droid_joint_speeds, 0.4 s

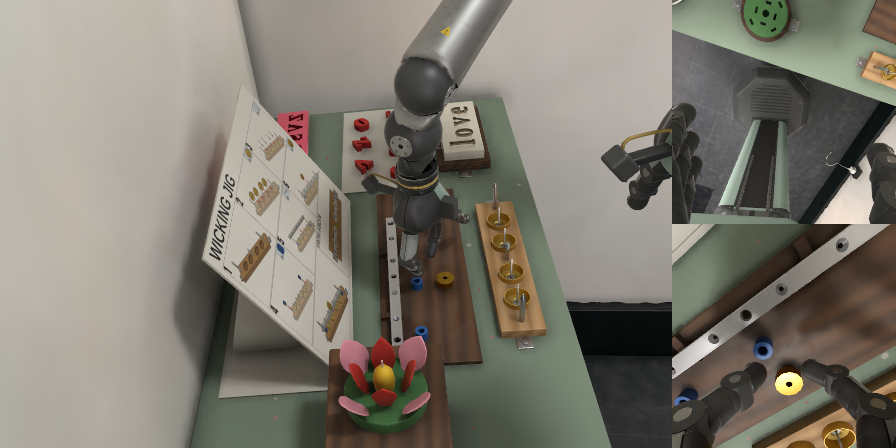R joints -48 131 19 106 -50 16 -90, 477 -417 57, -3 -2 -100, -70 -71 4, 26, tips 0 -23 145, 23 103 129, 0 21 147, -23 99 132. L joints 140 5 -93 112 -69 46 -66, 330 -66 335, 0 0 -100, 0 -100 0, 126, tips 0 76 145, 23 -74 147, 0 -74 147, -23 -74 147. Torso joints 739. Base. Camera 698 357 800, -9 -77 -63, -97 22 -12

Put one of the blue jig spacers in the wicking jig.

[-0.06, 0.10, 0.02, -0.08, 0.07, 0.06, -0.32, 0.79, 0.000, 0.000, 0.000, 0.000, 0.000, 0.000, 0.000, 0.000, 0.000, 0.000, 0.000, 0.000, 0.00, 0.00, 0.00, 0.00, 0.00, 0.00, 0.00, 0.00, 0.000, 0.000, 0.000, 0.000, 0.000, 0.000, 0.000, 0.000, 0.000, 0.000, 0.000, 0.000, -0.001, 0.000, 0.000, 0.000]
